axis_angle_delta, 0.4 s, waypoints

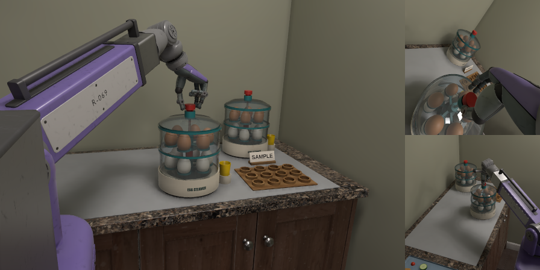R 520 -411 271, 0 0 -100, 36 -93 0, 40, tips 17 19 122, 24 74 122, 6 74 123, -9 31 78, -18 32 70. Base. Camera -388 -167 440, 92 -29 -27, -29 -96 3

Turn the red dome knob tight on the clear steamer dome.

position: -0.4 0.1 0.0; rotation: -0.01 0.01 -1.00 1.7; gripper: 3.1; thumb: -0.2 0.0 0.0; index: 0.0 -0.9 0.0; middle: 0.0 -1.1 0.0; ring: 0.0 0.0 0.0; little: 0.0 0.0 0.1
base: 0.0 0.0 0.0
